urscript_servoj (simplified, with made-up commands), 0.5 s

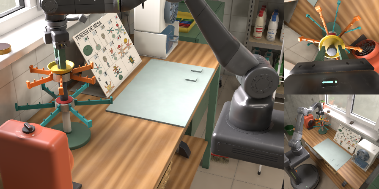R joints -25 50 41 0 89 158, 684 215 305, 0 0 -100, -72 69 0, 42. Torso joints 537. Base. Camera 2 1255 859, 31 -82 -49, -94 -35 1
servoj([-0.4317, 0.8651, 0.7188, -0.0030, 1.5574, 2.7659])
rq_move(157)
set_torso([0.537])
set_base([0.000, 0.000, 0.0000])

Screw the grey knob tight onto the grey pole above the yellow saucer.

servoj([-0.4324, 0.8655, 0.7199, -0.0049, 1.5545, 1.7564])
set_base([0.000, 0.000, 0.0002])
